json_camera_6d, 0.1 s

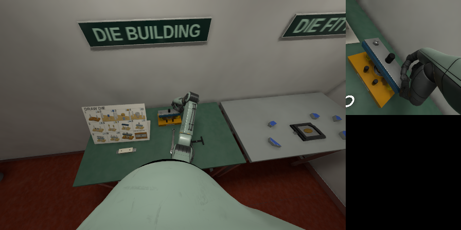R 40 -36 959, 0 62 78, -51 -67 53, 1, tips 16 42 128, 30 70 131, 8 53 86, -13 49 78. Base. Head -6 52. Camera 846, 0 -61 -79
{"arm": {"position": [0.040, -0.036, 0.959], "rotation": [-0.858, 0.403, -0.319, -0.514, -0.672, 0.533], "gripper": 0.001, "thumb": [0.016, 0.042, 0.128], "index": [0.030, 0.070, 0.131], "middle": [0.008, 0.053, 0.086], "ring": [-0.013, 0.049, 0.078]}, "base": [0.000, 0.000, 0.000], "head": [-0.101, 0.909]}

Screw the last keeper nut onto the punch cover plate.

{"arm": {"position": [0.041, -0.035, 0.958], "rotation": [-0.859, 0.402, -0.319, -0.513, -0.673, 0.534], "gripper": 0.000, "thumb": [0.023, 0.045, 0.126], "index": [0.025, 0.066, 0.129], "middle": [0.008, 0.053, 0.086], "ring": [-0.013, 0.049, 0.077]}, "base": [0.000, 0.000, 0.000], "head": [-0.101, 0.909]}
